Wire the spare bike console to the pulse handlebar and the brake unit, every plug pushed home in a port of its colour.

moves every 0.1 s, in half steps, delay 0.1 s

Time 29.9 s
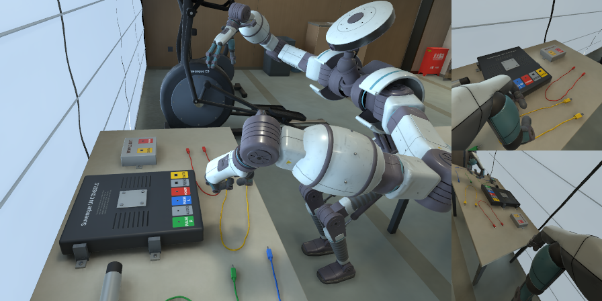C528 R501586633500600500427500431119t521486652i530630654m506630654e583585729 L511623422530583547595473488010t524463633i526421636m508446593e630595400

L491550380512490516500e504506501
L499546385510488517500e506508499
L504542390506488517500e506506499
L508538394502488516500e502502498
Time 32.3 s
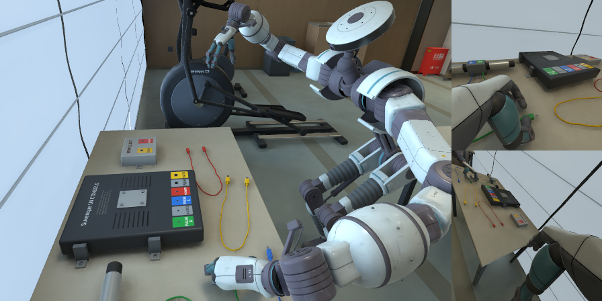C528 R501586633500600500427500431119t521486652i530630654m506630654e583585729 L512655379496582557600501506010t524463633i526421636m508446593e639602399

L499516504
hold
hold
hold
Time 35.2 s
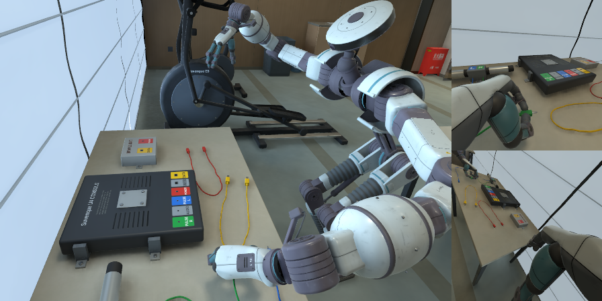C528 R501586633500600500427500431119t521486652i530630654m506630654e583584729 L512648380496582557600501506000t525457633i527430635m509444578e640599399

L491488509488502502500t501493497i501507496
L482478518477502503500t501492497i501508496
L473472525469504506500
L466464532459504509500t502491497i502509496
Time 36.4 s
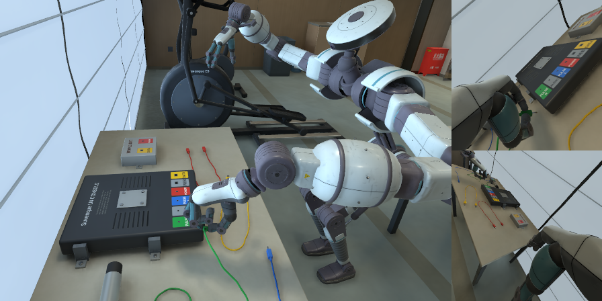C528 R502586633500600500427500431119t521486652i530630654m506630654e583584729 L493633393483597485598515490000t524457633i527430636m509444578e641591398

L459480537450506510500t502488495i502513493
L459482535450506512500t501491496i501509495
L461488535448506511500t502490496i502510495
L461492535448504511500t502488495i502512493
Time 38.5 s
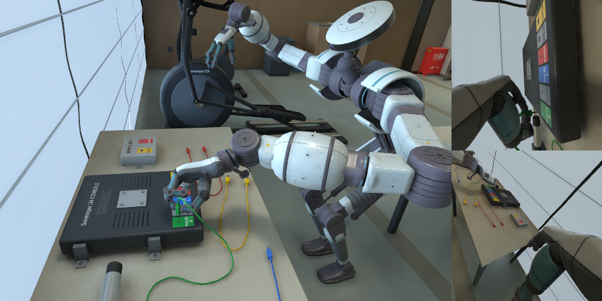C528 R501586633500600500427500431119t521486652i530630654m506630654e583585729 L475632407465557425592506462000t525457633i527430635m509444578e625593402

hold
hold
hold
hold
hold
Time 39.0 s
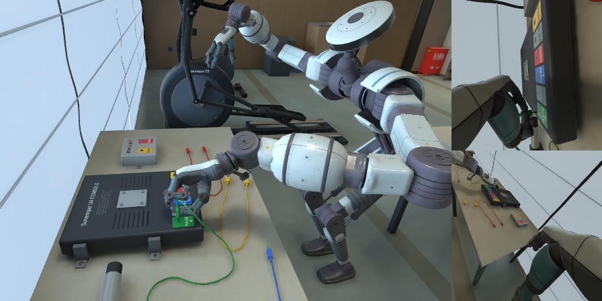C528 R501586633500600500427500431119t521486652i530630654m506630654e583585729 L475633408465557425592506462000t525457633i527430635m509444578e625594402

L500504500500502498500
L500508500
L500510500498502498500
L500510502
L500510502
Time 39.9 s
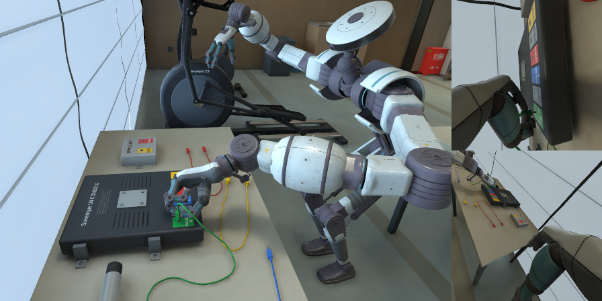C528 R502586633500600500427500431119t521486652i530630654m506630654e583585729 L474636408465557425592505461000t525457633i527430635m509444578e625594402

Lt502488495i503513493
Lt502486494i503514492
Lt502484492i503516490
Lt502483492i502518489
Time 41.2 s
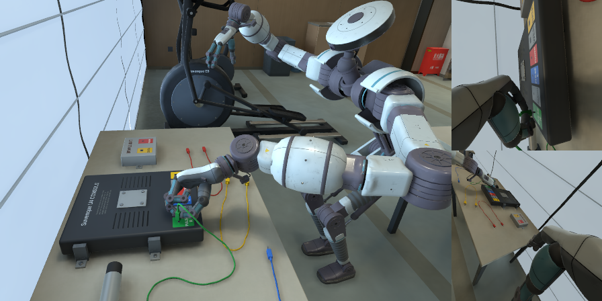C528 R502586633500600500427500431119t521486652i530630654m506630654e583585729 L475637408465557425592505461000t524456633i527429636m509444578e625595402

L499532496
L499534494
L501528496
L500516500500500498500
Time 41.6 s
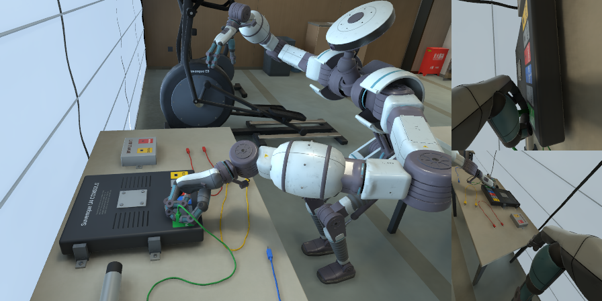C528 R502586633500600500427500431119t521486652i530630654m506630654e583585729 L474640407465557425592505461000t523455632i527430635m509444578e625596402

L502510500
L502504500t504484492i504517489
L502502500t501495498i501507497
Lt500501500i500500501
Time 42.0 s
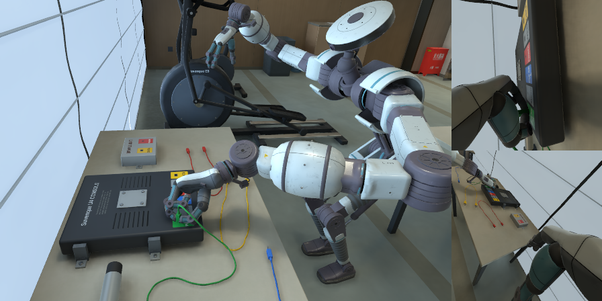C528 R501586633500600500427500431119t521486652i530630654m506630654e583585729 L474640407465557426592505461000t523456633i527430635m509444578e625596402

Li500499500
Lt500501500
Li500499499
Lt500503499i500498499
Lt501507500i499492499m500501504
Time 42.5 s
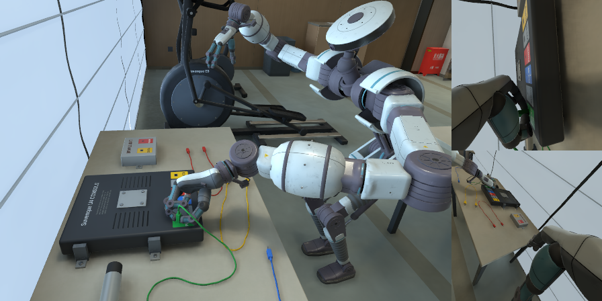C528 R501586633500600500427500431119t521486652i530630654m506630654e583585729 L475640407465557426592505461002t523457633i527427636m509444578e625596402

Li499492499m500501507
Lt501503501i499493500m500500507
L500498500i500499500m500500508
L500488502m500500507
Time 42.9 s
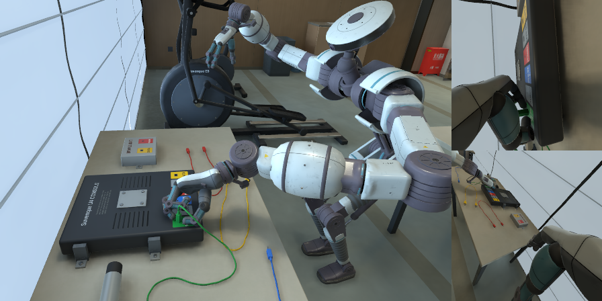C528 R501586633500600500427500431119t521486652i530630654m506630654e583585729 L475640407466557426592504461011t523463633i526419635m509444585e625596402

L500476502i500502500m500501506e498484500
L500472502
L500476500
L500488500
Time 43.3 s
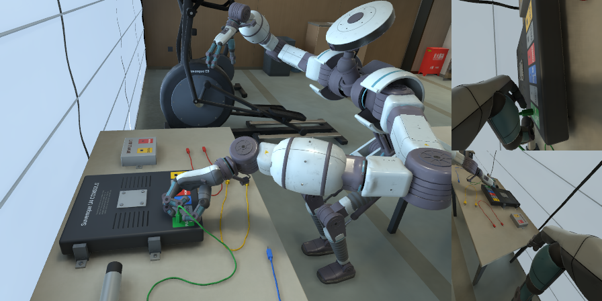C528 R501586633500600500427500431119t521486652i530630654m506630654e583585729 L475636407466557425592505461010t524463633i526420635m509445592e625594402

hold
hold
hold
L503498506
L508494515
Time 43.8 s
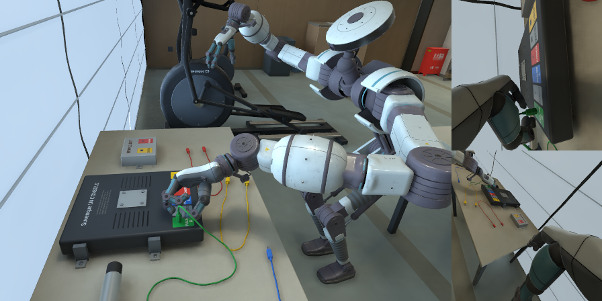C528 R501586633500600500427500431119t521486652i530630654m506630654e583585729 L475635407466557425592505461010t524463633i526420635m509446592e625594402

L515484528
L521472537504500501500
L532468534510498497500
L541472524519494496500
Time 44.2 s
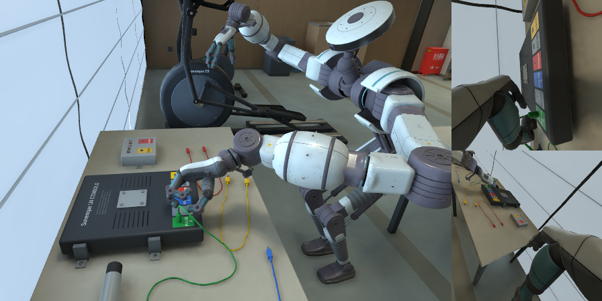C528 R501586633500600500427500431119t521486652i530630654m506630654e583585729 L478631413465558427592505461010t524463633i526420635m509446592e628593401

L552486505531492494500
L559500483541490491500
L563512464550490490500
L564520456554488489500
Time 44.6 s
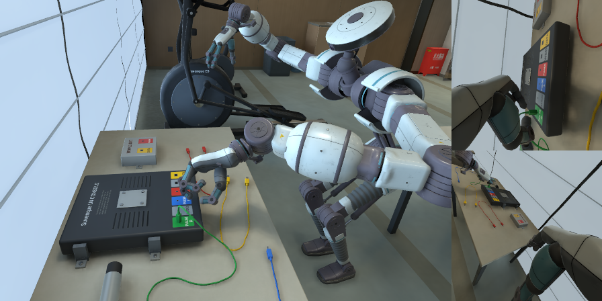C528 R501586633500600500427500431119t521486652i530630654m506630654e583585729 L489630414472575440594509468010t524463633i526420635m509446592e638591399

L567524452556488489500e572490491
L566524454556488489500
L567524452554488491500
L567528452554488489500
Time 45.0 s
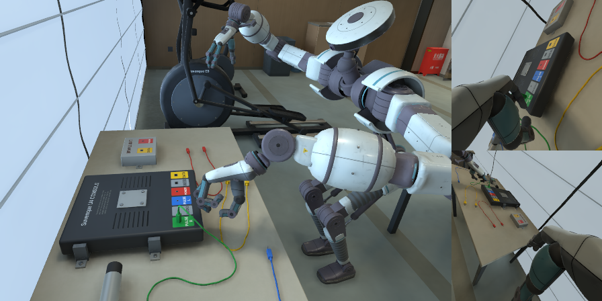C528 R501586633500600500427500431119t521486652i530630654m506630654e583585729 L501635407480592465597512478010t524463633i526420635m509446592e648590398

L567528450556488489500
L567528452556486489500
L567530452556486489500
L567530452554488489500
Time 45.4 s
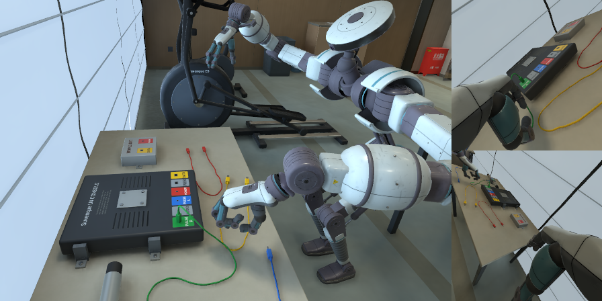C528 R501586633500600500427500431119t521486652i530630654m506630654e583585729 L516641398489599505599511493010t524463633i526420635m509446592e662591397

L567532452554488489500
L566532454554488491500
L560530459549490492500
L551524464543490494500
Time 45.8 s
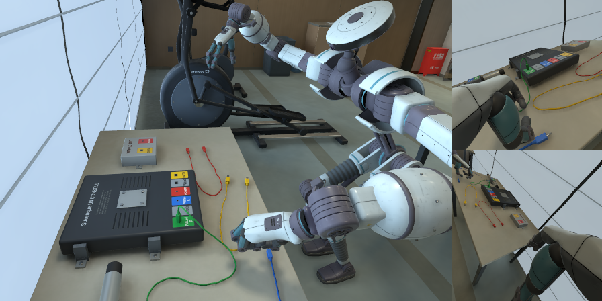C528 R501586633500600500427500431119t521486652i530630654m506630654e583585729 L530647391494592540600505504010t524463633i526420635m509446592e668591398

L536518474531494494500
L524512483521496495500
L511506493
hold
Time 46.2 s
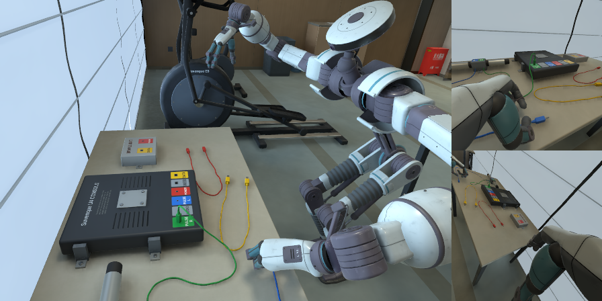C528 R501586633500600500427500431119t521486652i530630654m506630654e583585729 L537650386495582557600501508010t524463633i526421635m509446592e669592398

hold
L501504510
L503508521
L506514535
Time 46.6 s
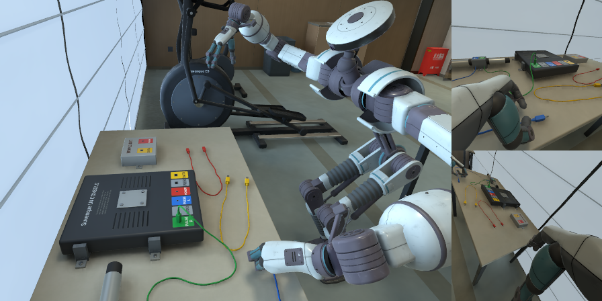C528 R501586633500600500427500431119t521486652i530630654m506630654e583585729 L537650387495582557600500508010t524463633i526421635m509446592e669592398

L505520541
L503526539500500498500
L503528527
L500522514
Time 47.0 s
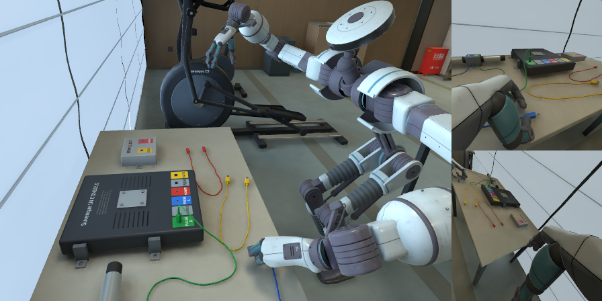C528 R502586633500600500427500431119t521486652i530630654m506630654e583585729 L538655395496582557600500508010t524463633i526421635m509446592e672592398

L501516506
hold
hold
hold
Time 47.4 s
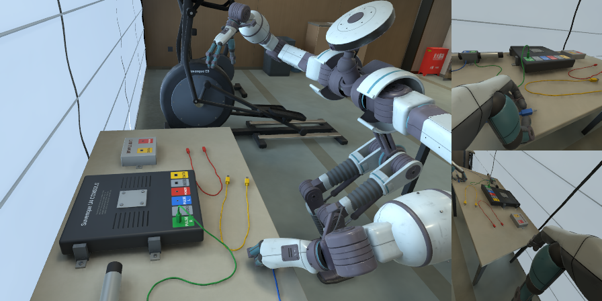C528 R501586633500600500427500431119t521486652i530630654m506630654e583585729 L538658396496582557600499508010t524463633i526421635m509446592e672592398

Lt500498500i500503501
Lt500496500i500504501
Li500505500
Lt501497500i501506500
Lt501497500i501505500
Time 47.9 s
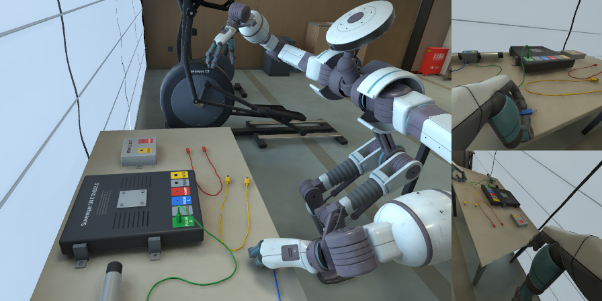C528 R501586633500600500427500431119t521486652i530630654m506630654e583585729 L538657396496582557600499508004t524460633i526425636m509446592e672592398

Lt500497500i500505500
Lt500497500i501505500
Lt500499498i500503498
Lt501494496i502507495m500500497
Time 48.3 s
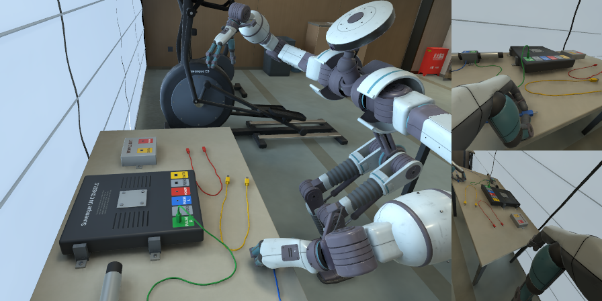C528 R501586633500600500427500431119t521486652i530630654m506630654e583585729 L538657396496582557600499508000t524458634i527429636m509446592e672592398

Lt501488493i502511492m500501496
L500498500t502487494
L500492500t502487495i503513494m500500496
L500478500m500500496
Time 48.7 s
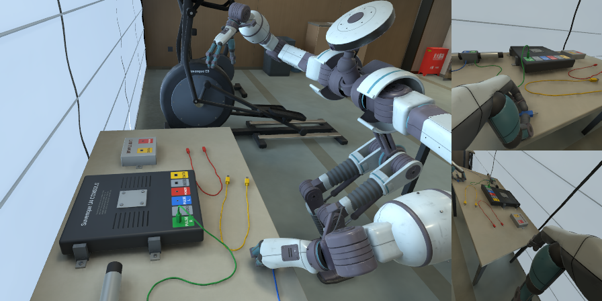C528 R501586633500600500427500431119t521486652i530630654m506630654e583585729 L538657396496582557600499508000t524457632i527430635m509446589e672592398

L500462500i502513493m500500496
L500454500m500500496
L500456498
L500470498m500500496
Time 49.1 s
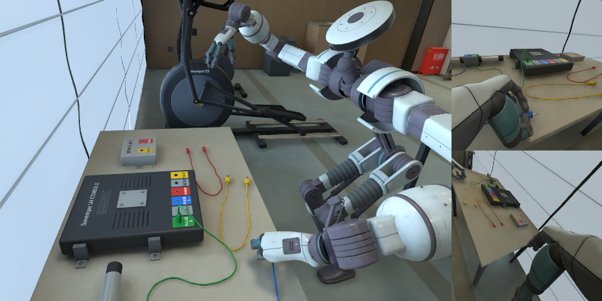C528 R501586633500600500427500431119t521486652i530630654m506630654e583585729 L538650396496582557600500508000t524457633i528431636m509446583e673591399

L500484500
Lt503487493m500499497
hold
hold
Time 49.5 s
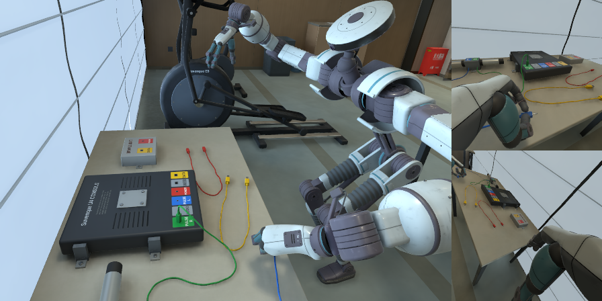C528 R501586633500600500427500431119t521486652i530630654m506630654e583585729 L538647396496582557600499508000t524457633i528431636m509445580e674591399

L492496503496500501500t504483491i503515490m500499499
L483490508490502503500i503516489
L469480518479504503500t504480490i504518489
L458474527471506504500
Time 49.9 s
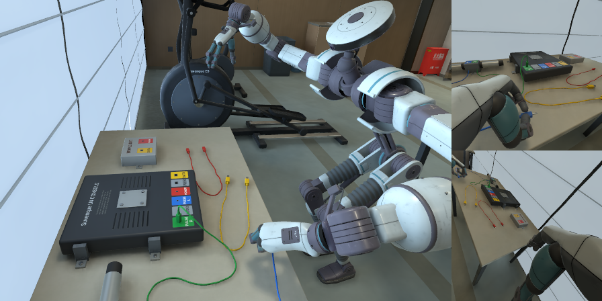C528 R501586633500600500427500431119t521486652i530630654m506630654e583585729 L535645397495586551600501507000t523457634i527431636m509444579e673591398

L445466533463506507500
L439464538457506508500
L434466540452508510500e460494495
L434468540452508510500e452494496
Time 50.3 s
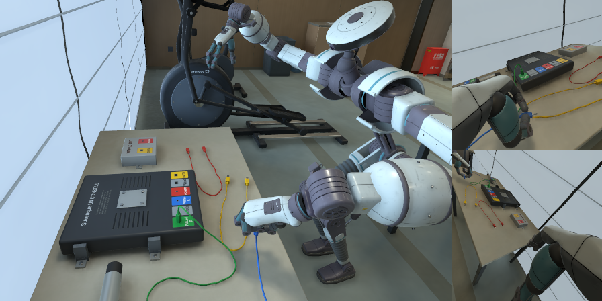C528 R501586633500600500427500431119t521486652i530630654m506630654e583584729 L523639403492596526600508501000t523457634i527431636m509444579e666591398

L434470540455508508500e448494497
L436476540455508508500e448496497
L434476540452508510500
L434480540452508510500
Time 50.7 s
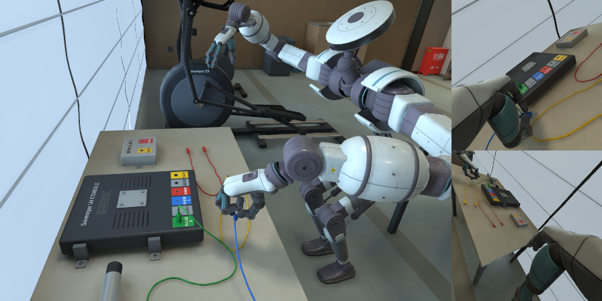C528 R501586633500600500427500431119t521486652i530630654m506630654e583584729 L511634409488599499599512494000t523457634i527431636m509444579e658590397

L434480542453508508500
L436482540455508508500
L436482540454508510500
L435482538452508510500
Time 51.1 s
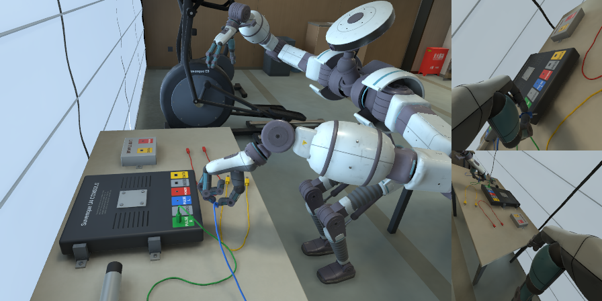C528 R501586633500600500427500431119t521486652i530630654m506630654e582585729 L496629416480592466597514483000t523457634i527431636m509444579e642589398

L435486538452508510500
L435490538453508508500
L437494538453508508500e423502518
L437496536455508508500e425502520
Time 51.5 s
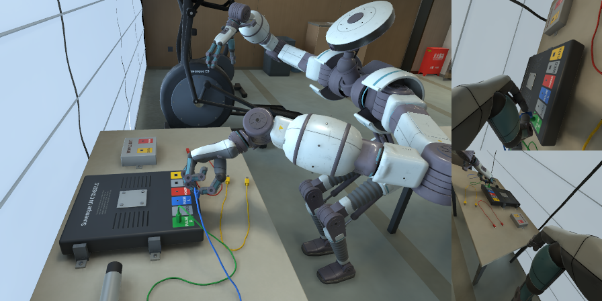C528 R501586633500600500427500431119t521486652i530630654m506630654e583585729 L483626423473575440595513473000t523457634i527431636m509444579e627590401

L443498533459508509500e431504521
L452504528465506508500
L465504520473504505500
L476502511481502504500
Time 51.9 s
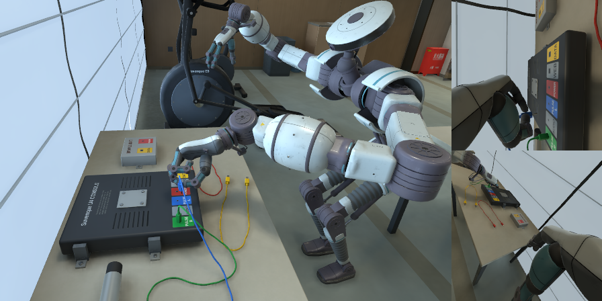C528 R501586633500600500427500431119t521486652i530630654m506630654e583585729 L473625428467557425594510466000t523457634i527431636m509444579e615591405

L489500507
hold
L500500500
hold
hold
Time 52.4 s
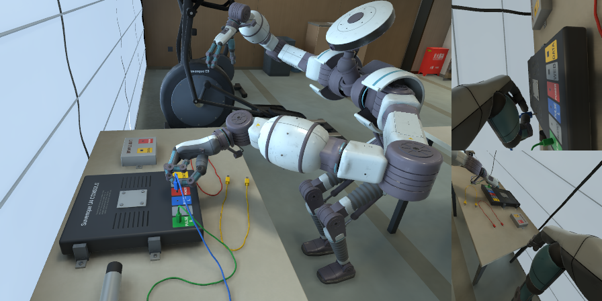C528 R501586633500600500427500431119t521486652i530630654m506630654e583585729 L471625429466553422593509466000t523457634i527431636m509444579e614592405

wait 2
L499508504498502500500
L499518510496504501500
L498532514496504501500t506480489
L496536514496504501500
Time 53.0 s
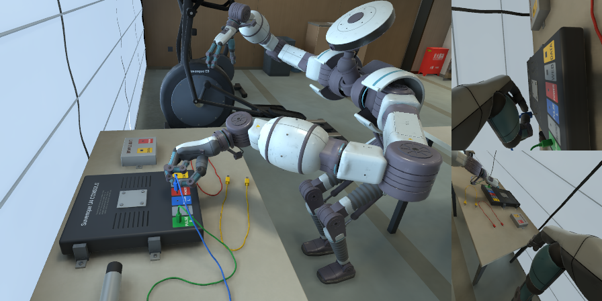C528 R501586633500600500427500431119t521486652i530630654m506630654e583585729 L471627430465552422593509464000t523457634i527431636m509444579e613593406

L497532510
L499522504
L500510500
hold
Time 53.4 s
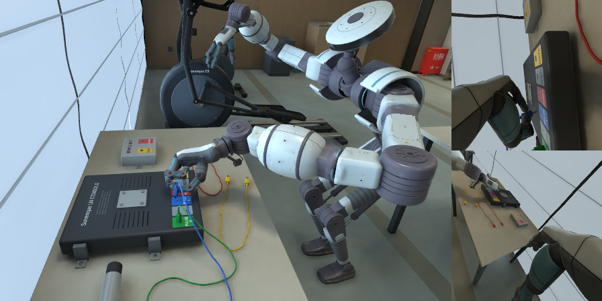C528 R501586633500600500427500431119t521486652i530630654m506630654e583585729 L470633432464551422592509463000t525457634i527431636m509444579e613596406

hold
hold
L500504502490512485500e498478500
L502506502484520470500
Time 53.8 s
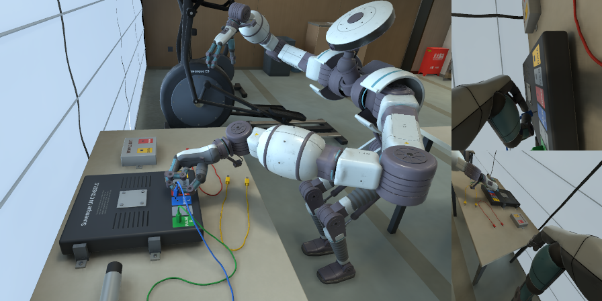C528 R501586633500600500427500431119t521486652i530630654m506630654e583585729 L470633432464551422592508462000t526457634i527431636m509444579e613596406

L500502502485518474500
L500504502
L500508500
L500510498
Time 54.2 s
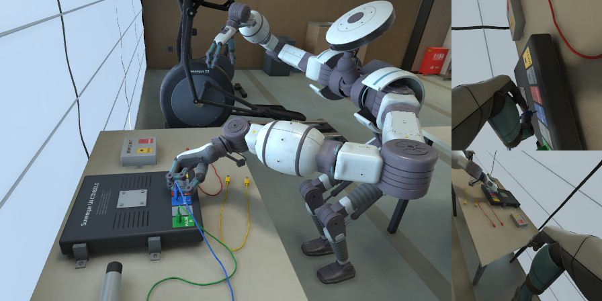C528 R501586633500600500427500431119t521486652i530630654m506630654e583585729 L470634432463549421588492453000t526457634i527431636m509444579e612592406

L500510498
L500510500
L500508500
hold
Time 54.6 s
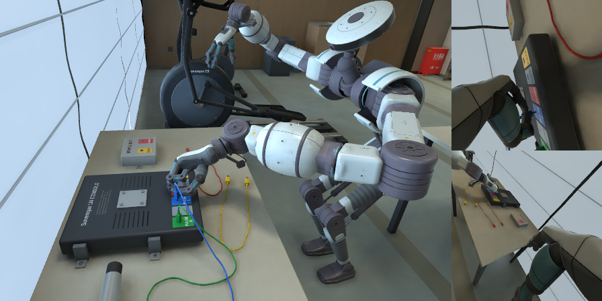C528 R502586633500600500427500431119t521486652i530630654m506630654e583585729 L470635432463549421588492453000t525457634i527431636m509444579e612592406

hold
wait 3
L500508498
L500512498t503476486i505522485
L498520498
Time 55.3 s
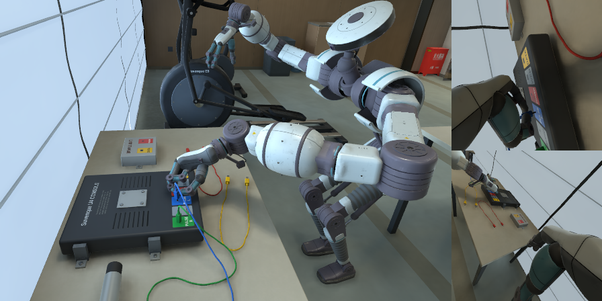C528 R502586633500600500427500431119t521486652i530630654m506630654e583585729 L470635432463549421588492453000t525457634i527431636m509444579e612592406

L498526498i505523485
L499534496
L499536494t505475485
L497530494
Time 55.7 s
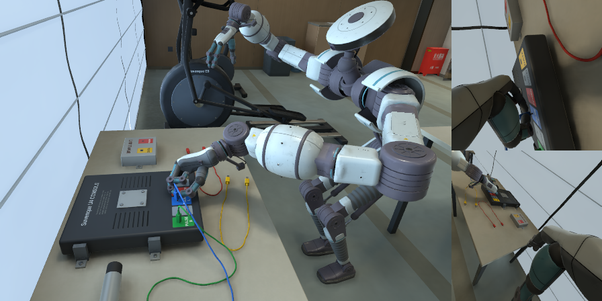C528 R502586633500600500427500431119t521486652i530630654m506630654e583585729 L470638432463549421588492453000t523457634i527431636m509444579e611594406

L497522494
L497510494
L497504494t504480489i503517490
L497502494t501493496i501506497
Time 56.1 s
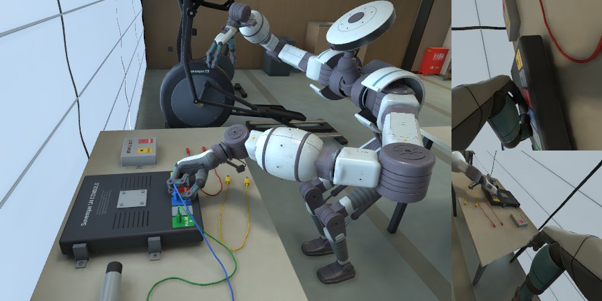C528 R502586633500600500427500431119t521486652i530630654m506630654e583585729 L471640432463549421588492453000t523458635i528432635m509444579e611594406

Lt499500499i499499501
Lt499500499i499498501
L499502494t499501499i499497501
hold
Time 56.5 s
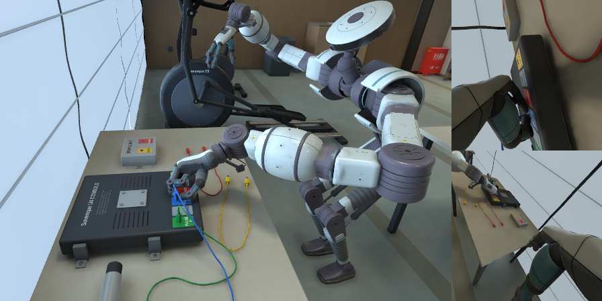C528 R501586633500600500427500431119t521486652i530630654m506630654e583585729 L470640432463549421588492453001t523459634i527432635m509444579e611594406

Lt500503500i500496500
Lt500507500i499490500m500501504
Lt501508500i499487500m500502508
Lt501504499i499488500m500502509
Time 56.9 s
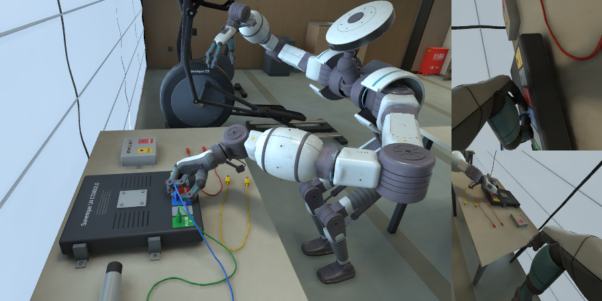C528 R501586633500600500427500431119t521486652i530630654m506630654e583585729 L470640432463549421588492453009t523464634i527425635m509445581e612594406

L500500500t501499500i499492500m500501509
L500490500t500496500i499496500m500499506
L500478502t500497500i499499500m500499504
L500472502i500503500e496484501
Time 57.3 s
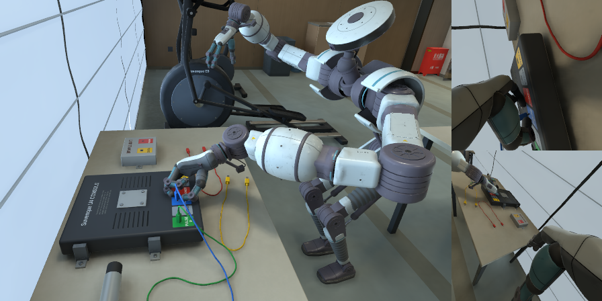C528 R501586633500600500427500431119t521486652i530630654m506630654e583585729 L470639432463549421588492453013t524464634i526415635m509446591e612594406

L500476502i500505500m500500501
L500486500m500500501
Li500503500
hold
